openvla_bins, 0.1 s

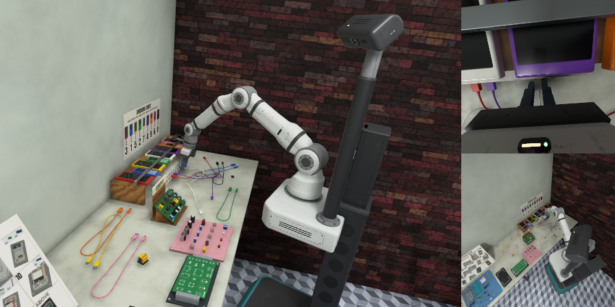R -259 72 1692, -27 89 37, 18 -34 92, 15. Base. Camera 1549, 12 -92 -37

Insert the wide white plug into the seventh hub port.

132 129 127 128 128 128 0 128 128 128
